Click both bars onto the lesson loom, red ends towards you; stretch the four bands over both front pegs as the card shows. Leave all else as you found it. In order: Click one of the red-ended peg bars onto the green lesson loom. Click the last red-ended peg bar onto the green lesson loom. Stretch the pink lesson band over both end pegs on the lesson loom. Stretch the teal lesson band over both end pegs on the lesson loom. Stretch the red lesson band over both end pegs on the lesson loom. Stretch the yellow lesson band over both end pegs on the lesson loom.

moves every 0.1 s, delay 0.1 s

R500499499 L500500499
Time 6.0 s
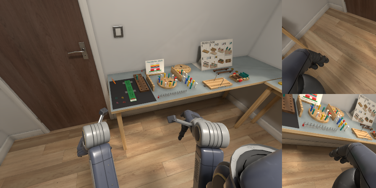C540 R548618333490598519531485594096t515488623i521606624m504606625r487607622l472604602e548637257 L451634314520596517598482488096t515512623i521394624m504394625r487393622l472396602e494620240

R500502499e500503500 L500502499
R499509499e500510499 L499509499e500509500
R499517499e500517498 L499517499e499517500
R499523499e499520494 L500523499e499522498
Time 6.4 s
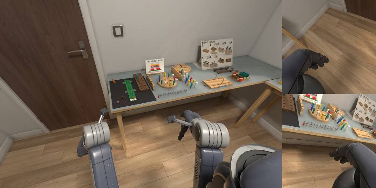C540 R548619333490598519531485594096t515488623i521606624m504606625r487607622l472604602e548636257 L451635314520597517598482488096t515512623i521394624m504394625r487393622l472396602e494619240

R500524499e499520493 L500524499e499522498
R500521499e499520496 L499522499e499521499
R500518498e500520501 L499518499e500520501
R499513499e502521511 L500512499e503517504
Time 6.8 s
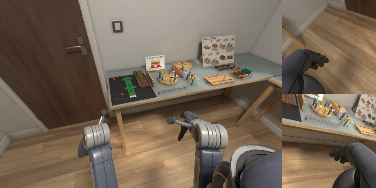C540 R548620333490598519531485594096t515488623i521606624m504606625r487607622l472604602e547636254 L451636314520596517598481488096t515512623i521394624m504394625r487393622l472396602e493620239

Re502512511 L500505499
R500499499
hold
hold
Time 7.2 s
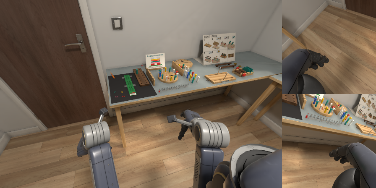C540 R548618333490598519531485594096t515488623i521606624m504606625r487607622l472604602e548637257 L451634314520597517598482488096t515512623i521394624m504394625r487393622l472396602e494620240

hold
L500488499t500495501i500505501m500506500r500506500l500504502
L499477499t500489501i500512501m500512500r500512500l500509505
L499483499t500488501i500513501m500512500r500512500
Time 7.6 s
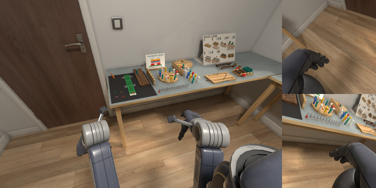C540 R548618333490598519531485594096t515488623i521606624m504606625r487607622l472604602e548637257 L451631314520596517598481488096t515509624i521398625m504397625r488397622l472398604e494619241

L500494499t500487500i500512500m500512500r500512500l501506503
Lt500488500i500511500m500512500r500512500l501509503
Lt500488500i500511500m500512500r500512500l501510502
Lt500487500i500511500m500512500r500512500l500510501
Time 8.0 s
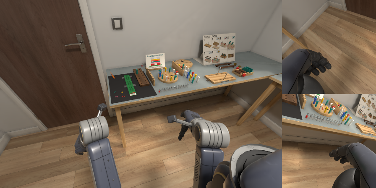C540 R548618333490598519531485594096t515488623i521606624m504606625r487607622l472604602e548637257 L451628314520597517598482488064t515493624i521414626m504413625r488413622l473409608e496617244

Lt500489500i500511500m500512500r500512500l500513500
Lt500490500i500512500m500512500r500512500l500512500
L500498502502501500500t500491500i500513500m500512500r500512500l500513500
L501494507503501500500t500491500i500506500m500505500r500505500l500507500
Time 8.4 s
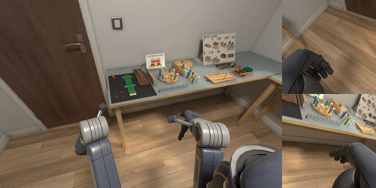C540 R548618333490598519531485594096t515488623i521606624m504606625r487607622l472604602e548637257 L451628314520596517598482488036t515480624i521429626m504428625r488428622l473425609e496617244

L502490511504502500500t500495500i500505500m500505500r500505500l500505500e498500508
L504487515506503500500t500496500m500503500l500503500e495501510
L504484518507504500500t500498499i500503499m500501499l500503500e494501510
L505480521509505501500t501488497i500507498m500504499e493500513
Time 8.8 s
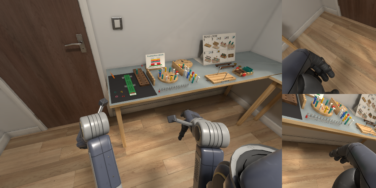C540 R548618333490598519531485594096t515488623i521606624m504606625r487607622l472604602e548637257 L452623320521595523597483483023t515473625i521435626m504435625r488435622l473432609e495617247

L506476524510506501500t500498500i500501500m500501500e492501514
L508473526511507502500t501492498i500504499m500503499e490500516
L509470527512507502500t499505502i500496501m500499501e488500517
L509468528512508503500e486501519
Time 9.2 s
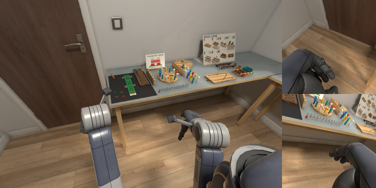C540 R548618333490598519531485594096t515488623i521606624m504606625r487607622l472604602e548637257 L455612332521591535595489472012t516466623i521440625m504437624r488435622l473433609e491617253

L510466528512509504500t499505501e484500520
L511465526513509505500i500499500e482500520
L512465525513509506500e480500520
L513466523512510507500e478500520
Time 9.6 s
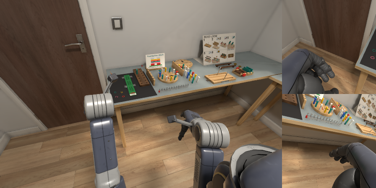C540 R548618333490598519531485594096t515488623i521606624m504606625r487607622l472604602e548637257 L459597345520585548591502458020t515471624i521436625m504436626r488435622l473433609e484617261

L515469521511511508500e476499520
L515473519509511510500e473499519
L515478518508510511500e471499517
L516483516507510511500e470498516
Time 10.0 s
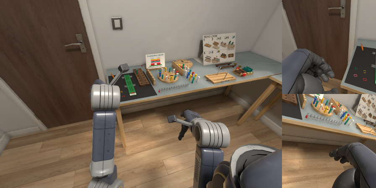C540 R548618333490598519531485594096t515488623i521606624m504606625r487607622l472604602e548637257 L466584355516581557581522446020t515471624i521436625m504436626r488435622l473433609e474616270

L516490514505511511500e469498514
L514496513503510512500e469498512
L511503511502509512500e468498510
L509510510500509512500e468498508
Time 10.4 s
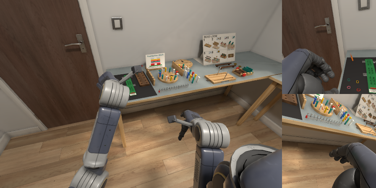C540 R548618333490598519531485594096t515488623i521606624m504606625r487607622l472604602e548637257 L472581362510580560567539437020t515471624i521436625m504436626r488435622l473433609e461615276

L507516509498508512500e468497506
L504520508497507512500e469497504
L500525506496506511500e470497502
L497528505495505510500e472497501
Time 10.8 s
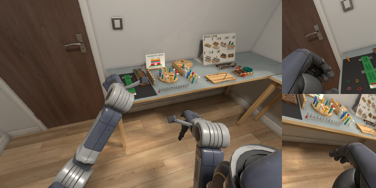C540 R548618333490598519531485594096t515488623i521606624m504606625r487607622l472604602e548637257 L474589366501583556551547428020t515471624i521436625m504436626r488435622l473433609e447614279

L495529503495504509500e474497500
L493529502494504509500e476497499
L491529501494503508500e478497498
L490527499494502507500e481497497
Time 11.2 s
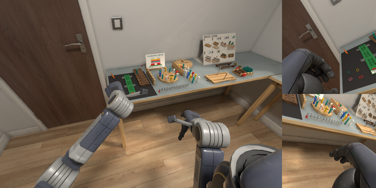C540 R548618333490598519531485594096t515488623i521606624m504606625r487607622l472604602e548637257 L471602368492587548540547421020t515471624i521436625m504436626r488435622l473433609e435612279

L489525498494502506500e483498497
L490522498495501504500e486498497
L492517498496501503500e489498498
L494512498497501503500e492498499
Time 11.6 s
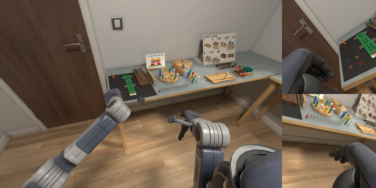C540 R548618333490598519531485594096t515488623i521606624m504606625r487607622l472604602e548637257 L467614367487590541535543417020t515471624i521436625m504436626r488435622l473433609e428611277

L495508498e495499499
L498504499499500501500
L499501499
hold
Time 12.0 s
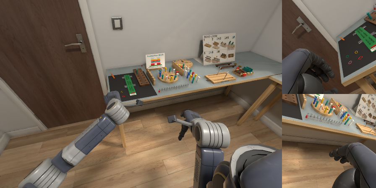C540 R548618333490598519531485594096t515488623i521606624m504606625r487607622l472604602e548637257 L465617367484591539533542415020t515471624i521436625m504436626r488435622l473433609e426611277

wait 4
L500498498
hold
hold
hold
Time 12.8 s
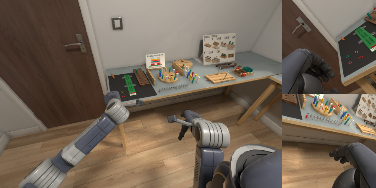C540 R548618333490598519531485594096t515488623i521606624m504606625r487607622l472604602e548637257 L465616367484591539533542416020t515471624i521436625m504436626r488435622l473433609e426611277

B501499500
B506497500
B512493499
B519489499
B526485498
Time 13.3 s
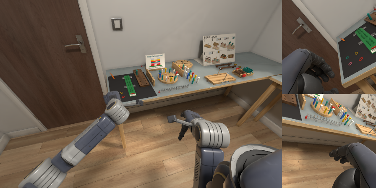C540 R548618334490598520531484594096t515488623i521606624m504606625r487607622l472604602e548637258 L465616367485591539533542416020t515471624i521436625m504436626r488435622l473433609e426611278

B533481498
B538477498
B543475498
B548472497
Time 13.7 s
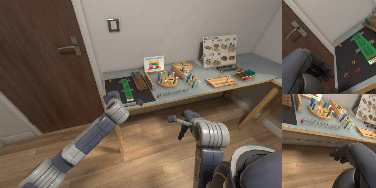C540 R548618334490598519531485594096t515488623i521606624m504606625r487607622l472604602e548637257 L465616367485591539533542416020t515471624i521436625m504436626r488435622l473433609e426611277

B552470497
B555468497
B557466497
B559465496
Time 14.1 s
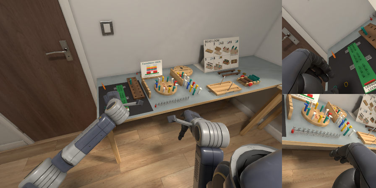C540 R548618333490598519531485594096t515488623i521606624m504606625r487607622l472604602e548637257 L465617367484591539533542416020t515471624i521436625m504436626r488435622l473433609e426611277

B560465496
R500500499 B561465496
B560464497
B559465497
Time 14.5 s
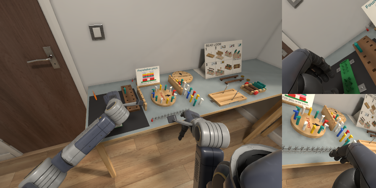C540 R548618333490598519531485594096t515488623i521606624m504606625r487607622l472604602e548637257 L465616367484591539533542416020t515471624i521436625m504436626r488435622l473433609e426611277

B557467497
L500499498 B554469497
B550470497
B546473497
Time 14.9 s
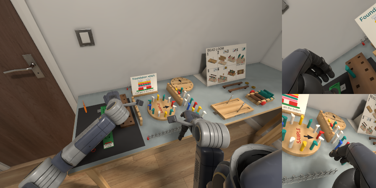C540 R548618333490598519531485594096t515488623i521606624m504606625r487607622l472604602e548637256 L465617366484591539533542415020t515471624i521436625m504436626r488435622l473433609e426611276

B542476497
B537479498
B531482498
B524486499
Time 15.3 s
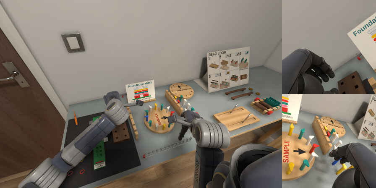C540 R548618333490598519531485594096t515488623i521606624m504606625r487607622l472604602e548637256 L465617366484591539533542415020t515471624i521436625m504436626r488435622l473433609e425611276

B517489499
B511493499
hold
hold
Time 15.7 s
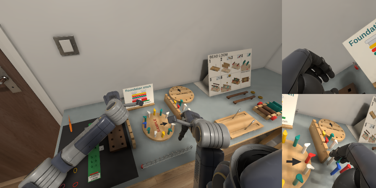C540 R548618333490598519531485594096t515488623i521606624m504606625r487607622l472604602e548637256 L465617366484591539533542415020t515471624i521436625m504436626r488435622l473433609e425611276

hold
hold
hold
R500500500 L496502511502502495500
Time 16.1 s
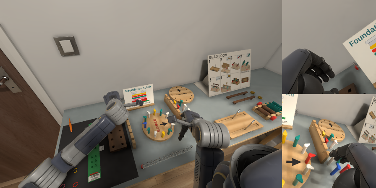C540 R548618333490598519531485594096t515488623i521606624m504606625r487607622l472604602e548637257 L465616367484591539533542416020t515471624i521436625m504436626r488435622l473433609e426611277

L492503521504505490500
L488504526505506488500
L488505529505507486500
L489507532505507486500
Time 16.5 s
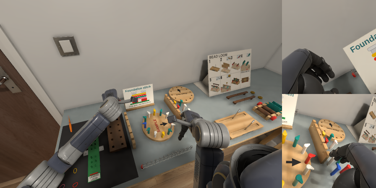C540 R548618333490598519531485594096t515488623i521606624m504606625r487607622l472604602e548637257 L463618375497590544533542416020t515471624i521436625m504436626r488435622l473433609e423612275

L490508533505506487500e494497500
L493511529505505490500e497495503
L496513524503503494500
L500512518502501497500
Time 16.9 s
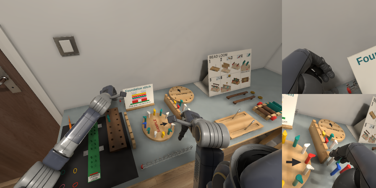C540 R548618333490598519531485594096t515488623i521606624m504606625r487607622l472604602e548637257 L459622389518585549533542415020t515471624i521436625m504436626r488435622l473433609e421611274

L501510512
L501505506
hold
hold
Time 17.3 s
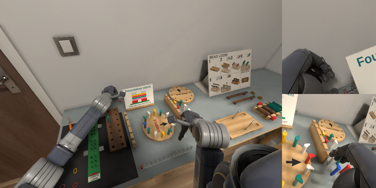C540 R548618333490598519531485594096t515488623i521606624m504606625r487607622l472604602e548637256 L459626395520584550533542416020t515471624i521436625m504436626r488435622l473433609e423610277

hold
L502509505498499500500
L504518513496497500500
L505522517496496500500
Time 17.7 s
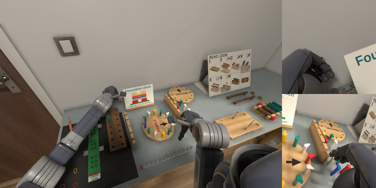C540 R548618333490598519531485594096t515488623i521606624m504606625r487607622l472604602e548637256 L460629397520585549534541415020t515471624i521436625m504436626r488435622l473433609e425609278

L505523517496496500500
L505521512497497500500
L504517506
L503514502
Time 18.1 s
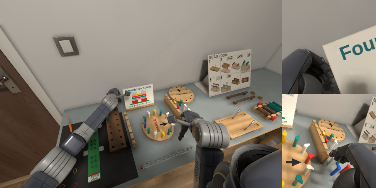C540 R548618333490598519531485594096t515488623i521606624m504606625r487607622l472604602e548637256 L462639403518588545538536415020t515471624i521436625m504436626r488435622l473433609e432605284

L503513501500500500500
L503512500
L503508500
L501506499
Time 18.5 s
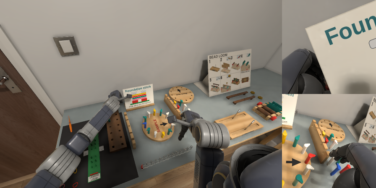C540 R548618333490598519531485594096t515488623i521606624m504606625r487607622l472604602e548637256 L463644404518588545538536415018t515469623i521436625m504436626r488435622l473433609e436605285

Lt500503501
hold
Lt500505502
Lt500502502i500504500m500505500r500504500l500504500
L499501498t499500501m500506499r500505500l500505500
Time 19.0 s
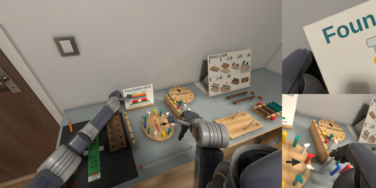C540 R548618333490598519531485594096t515488623i521606624m504606625r487607622l472604602e548637257 L463644405518588545538536415016t516467623i521436625m504436626r488435622l473433609e437605286

L500499496t499499501i500505500m500506499r500505500l500505500
L500498497t499498501i500505500m500506500r500505500l500505500
Lt499503500i500505500m500501500r500505500l500505500
Lt500499500i500501500r500506500l500505500
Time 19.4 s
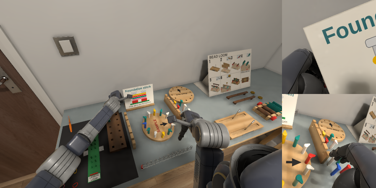C540 R548618333490598519531485594096t515488623i521606624m504606625r487607622l472604602e548637256 L464644404518588545538536415009t515466625i521441626m504442626r488442622l472440609e436605285

Lt500494498i500501499m500501499
Lt501488497i500503499m500503499l500502500
Lt501488496i500505498m500503498
R499497499t500504501i500496501m500496500r500496500l500497502 L498499498m500504498
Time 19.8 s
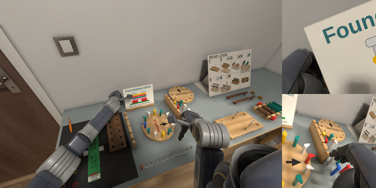C540 R548618333490598519531485594096t515488623i521606624m504606625r487607622l472604602e548637256 L464644404517588545538536415008t516464624i521441626m504441626r488447622l472444609e436605285

R493487502501497498500t500512501i500488501m500488500r500488500l500491505 L488498494i499507498m500506498r500501500l500501500
R485477506501493496500t500510501i500487501m500488500r500488500 L478498489499500499500t500490497e479506491
R472475510502489494500t500513500i500489500m500488500r500489500l501491504 L471499487498500499500
R460478514503486494500t500512500i500489500m500488500r500488500l501490503 L468500485498501499500
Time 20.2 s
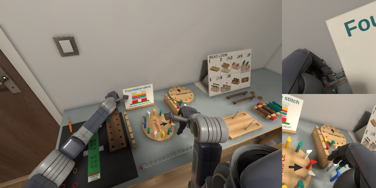C540 R544612335492598520524482595080t515499624i521593626m504595625r487595622l472596607e549637266 L457644401518588544539535415007t516464624i521442626m503442626r488447622l472445609e431607282

R453485515503484494500t500512500i500489500m500488500r500488500l501490502 L465499483498501499500
R451491515502483495500t500512500i500489500m500488500r500488500l500488501 L462498482497500499500
R452495515503484496500t500511500i500489500m500488500r500488500l500488500 L461498482497500499500
R456496514503485497500t500510500i500488500m500488500r500488500l500489500 L460499481497501498500e475501483
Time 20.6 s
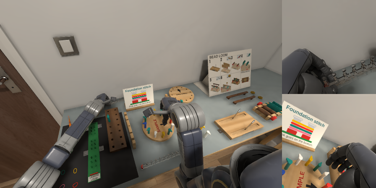C540 R524606342496597522499478597051t515513624i521580626m504580625r488580622l473582609e548633283 L442644393519589540539531413007t516464624i521442626m503442626r488448622l472445609e421611275

R464496511503487498500t500509500i500487500m500488500r500488500l500489500 L460499481497501498500e475499483
R472496508502490498500t500509500i500494500m500495500r500495500l500495500 L460499481497501499500e477499483
R485498504501495499500t500503500i500496500m500495500r500495500l500495500 L461500480497501499500
R496499501t500504500 L461499481497501499500
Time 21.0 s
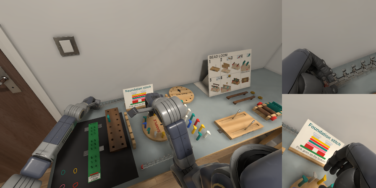C540 R509605346496597525481475595028t515525625i521567626m504568625r488568622l473570609e545631289 L424644385522591536538526411007t516464624i521442626m503443626r488448622l472445609e411612266

Rt500503499i500496499m500498499 L465499483
Rt501514497i500492498m500496499 L471499485498501500500
Rt500503499i500498499m500499499 L478500488
Rt501509498i500496499m500497500 L484499492
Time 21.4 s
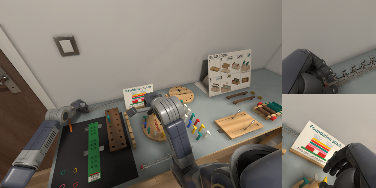C540 R509605346495597525481475595015t515533623i521561624m504564625r488566622l473568609e545631290 L410644377523591533537523410007t516464624i521442626m503443626r488448622l472445609e405612259

Rt499495502i500505501m500502501 L493499496
Ri500504501 L498499498
hold
Rt500497500
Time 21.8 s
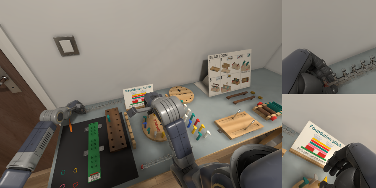C540 R509605346495597525481475595020t515530624i521565625m504565625r488566622l473568609e545631289 L407644376523592533537523410007t516464624i521442626m503443626r488448622l472445609e403612257

hold
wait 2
R501499498 L502499499
hold
hold
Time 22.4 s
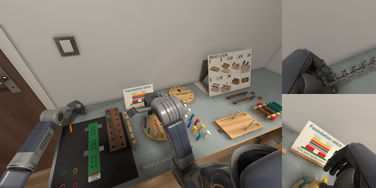C540 R509605346495597525481475595022t515528624i521565625m504566625r488566622l473568609e545631289 L407644376523592533537523410007t516464624i521442626m503443626r488448622l472445609e403612257

hold
Lt500494498i500503499m500502499
Lt499500500i500501500m500501500
Lt500502500i500498500m500498500r500498500l500498500
Lt500503500i500497500m500497500r500497500l500497500
Lt500503500i500496500m500496500r500495500l500495500
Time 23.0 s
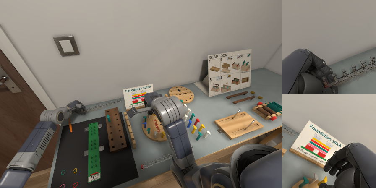C540 R509605346495597525481475595022t515528624i521565625m504566625r488566622l473568609e545631289 L407644376523592533537523410010t515466624i521441626m503441626r488447622l472444609e403612257

Lt500505500i500494500m500494500r500490500l499490500
Li500496500r500490500l500492500
Lt500502500l500493500
Ll501497500
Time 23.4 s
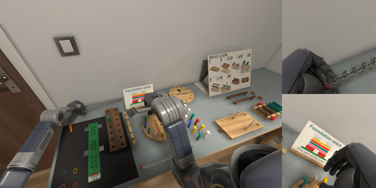C540 R509605346495597525481475595022t515528624i521565625m504566625r488566622l473568609e545631289 L407644376523592533537523410021t515471624i521435626m503435626r488436622l472435609e403612257

Lm501500500
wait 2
R501503505500498500500 L500492499
R503509517500496500500 L499480499499500501500e493491504
R500514527500495500500 L498469493499500503500e489489501
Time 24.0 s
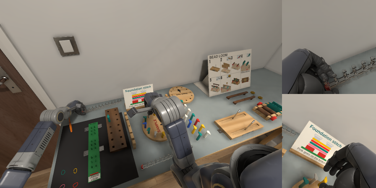C540 R509605347495597525480475595022t515528624i521565625m504566625r488566622l473568609e545631289 L407643376523592533537523410021t515471624i521435626m504435626r488435622l473433609e403612257

R490516533501494501500 L497463483499499505500e488493493
R476514531501494501500 L495465471499499506500
R462509525501496500500 L493473460500500506500
R454506519501497500500 L492479453500500507500
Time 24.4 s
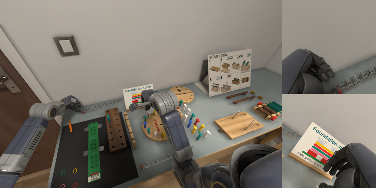C540 R504612360492597524472475593022t515528624i521565625m504566625r488566622l473568609e546631289 L405628369517593532537524410021t515471624i521435626m504435626r488435622l473433609e398609253

R451504516 L492481452500499507500e494509467
R451503515501499500500 L493481452500499507500e495507468
R451503514500498500500 L494481452500500507500e498506468
R451503514 L494481452499500507500
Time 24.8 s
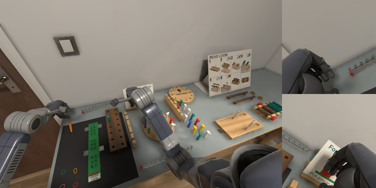C540 R483614368492597524469475592022t515528624i521565625m504566625r488566622l473568609e539626298 L402620349506594533535528411021t515471624i521435626m504435626r488435622l473433609e396614239

R451503514501498501500 L493481452499499507500
R451503515 L493482454500499507500
R452503515501498501500 L494482457500500507500e501502472
R452503514 L495485462499500506500e500500476
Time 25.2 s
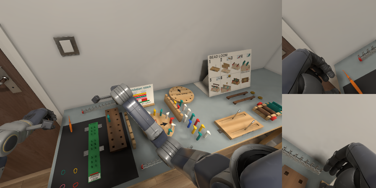C540 R462617374492597524467475591022t515528624i521565625m504566625r488566622l473568609e529619305 L399612328496594533533532411021t515471624i521435626m504435626r488435622l473433609e398617225

R453504514501498500500 L496488469499499505500e501500481
R457506513 L498492479
R464508510501499501500 L500496490500500501500
R475511507
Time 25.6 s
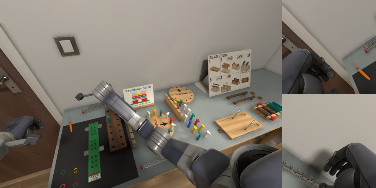C540 R442619381492597524464475590022t515528624i521565625m504566625r488566622l473568609e518609310 L397607315489594532532534412021t515471624i521435626m504435626r488435622l473433609e399617216

R489514503
R498511500
R501505499
R501500499
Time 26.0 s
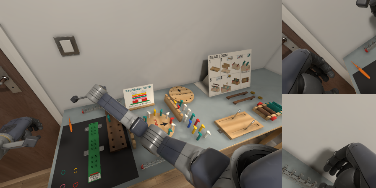C540 R435625383491597524464474590022t515528624i521565625m504566625r488566622l473568609e514607309 L397606314488594532532534412021t515471624i521435626m504435626r488435622l473433609e399618216

hold
hold
R499511504500499500500
R497523509
